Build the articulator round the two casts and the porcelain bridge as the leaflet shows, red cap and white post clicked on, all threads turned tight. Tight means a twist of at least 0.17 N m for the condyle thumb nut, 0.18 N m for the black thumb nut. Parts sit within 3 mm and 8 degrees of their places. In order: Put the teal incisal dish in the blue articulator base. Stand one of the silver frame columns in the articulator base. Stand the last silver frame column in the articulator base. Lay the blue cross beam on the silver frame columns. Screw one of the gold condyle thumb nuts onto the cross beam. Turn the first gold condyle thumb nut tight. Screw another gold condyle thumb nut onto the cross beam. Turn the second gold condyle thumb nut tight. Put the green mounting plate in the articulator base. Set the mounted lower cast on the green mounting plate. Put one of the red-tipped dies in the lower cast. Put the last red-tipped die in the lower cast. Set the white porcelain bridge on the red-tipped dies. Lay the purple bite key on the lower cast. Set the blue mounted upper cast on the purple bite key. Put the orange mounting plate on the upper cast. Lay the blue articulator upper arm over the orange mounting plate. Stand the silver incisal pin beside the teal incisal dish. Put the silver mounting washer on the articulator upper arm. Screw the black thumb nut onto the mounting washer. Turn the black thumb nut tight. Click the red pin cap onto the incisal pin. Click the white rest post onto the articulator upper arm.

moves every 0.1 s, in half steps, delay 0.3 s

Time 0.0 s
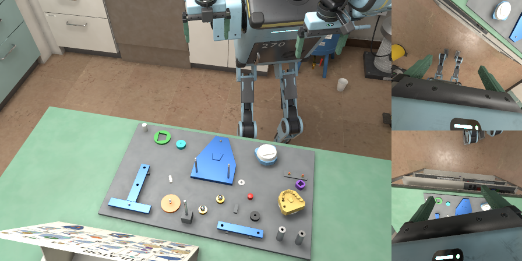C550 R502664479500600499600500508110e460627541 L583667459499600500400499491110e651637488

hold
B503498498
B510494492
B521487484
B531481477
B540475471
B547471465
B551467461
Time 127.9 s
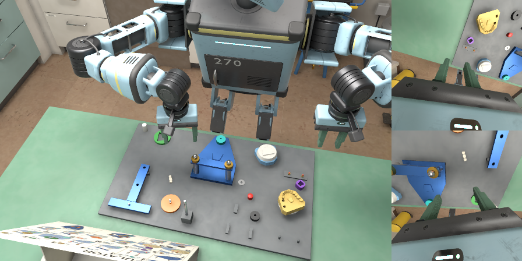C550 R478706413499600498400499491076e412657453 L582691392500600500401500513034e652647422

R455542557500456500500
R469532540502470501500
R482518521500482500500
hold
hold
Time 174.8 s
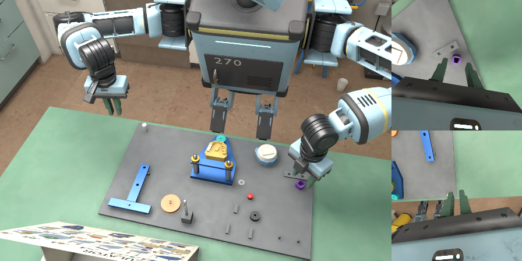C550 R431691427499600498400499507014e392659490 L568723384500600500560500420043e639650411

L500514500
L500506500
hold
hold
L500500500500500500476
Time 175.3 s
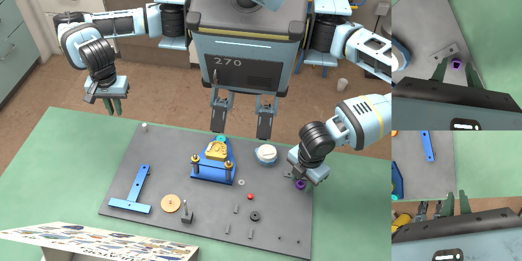C550 R431691427499600498400499507014e392659490 L568729384500600500559500420043e638653410

hold
hold
hold
hold
L500500500500500500494
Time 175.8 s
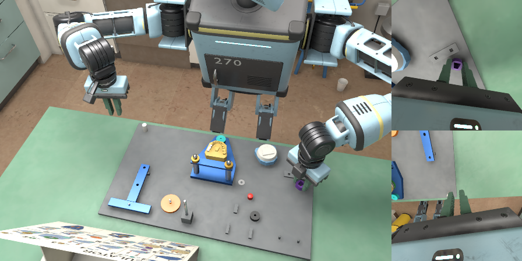C550 R431691427499600498400499507014e392659490 L568729384500600500560500420024e638653410

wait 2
L500496500
L499490502
L488480504500496500500
L473472510500490500500
L449468521500484500500
L428468531500478500500
L413470538500472500500e431470474
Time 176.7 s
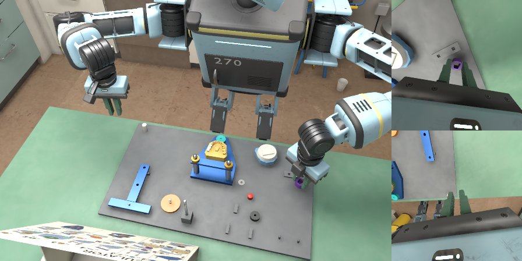C550 R431691427499600499400499507014e392659490 L567726385500600500561500421024e638653410

L406470540500468500500e420468475
L404468541500468500500e412470479
L402468541500468500500e411474482
L404468539500468500500e411474489
L404474541501468503500e410480493
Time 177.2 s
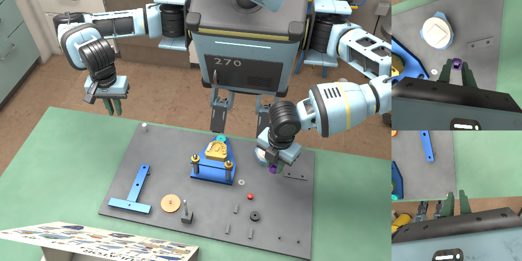C550 R431691427499600499400499507014e392659490 L546718394500600500579500438024e623646404

L402476541499468502500e407478500
L406486542500470500500e406486504
L416498535500474500500e413494506
L433510528499478502500
L459514516499486502500
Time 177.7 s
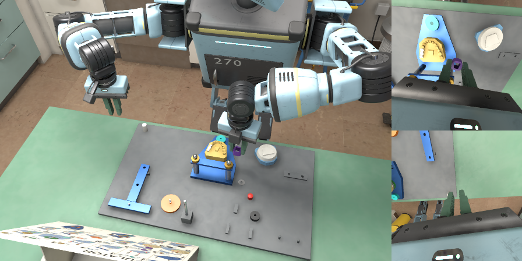C550 R431690427499600498400499507014e392659490 L519710405500600500593500464024e597640401

L480514508
L495508503500498500500
hold
hold
L500500500
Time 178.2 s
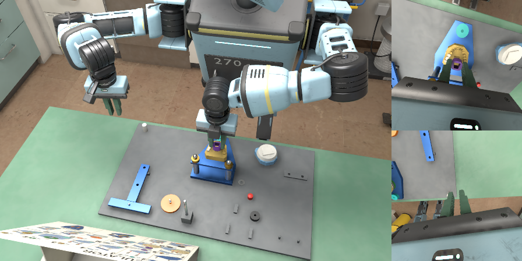C550 R431691427499600499400499507014e392659490 L507713411500600500597500477024e582640403

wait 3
L499502502
L499506504
L500510506502502501500
L501510504
L500508500
L500508500
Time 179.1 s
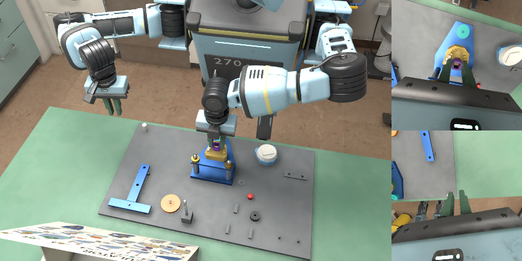C550 R431691427499600498400499507014e392659490 L507714411500600500597500477024e581640403

L500506500
L500504500
hold
L500502500500502500500
L499502502
